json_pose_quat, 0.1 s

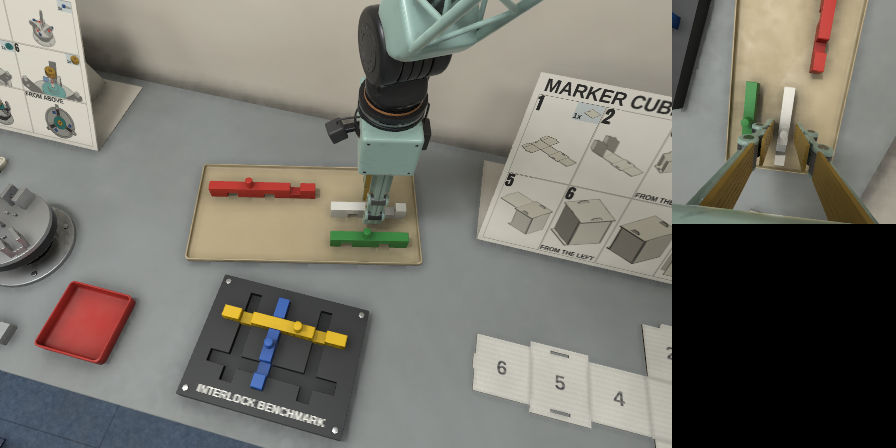R 870 156 43, 0 0 -100, 99 -11 0, 38. Base. Camera 469 284 688, 49 -8 -87, -10 -99 3
{"arm": {"position": [0.870, 0.156, 0.043], "rotation": [0.001, 0.746, 0.666, -0.001], "gripper": 0.038}, "base": [0.000, 0.000, 0.000]}

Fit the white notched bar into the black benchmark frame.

{"arm": {"gripper": 0.000}}
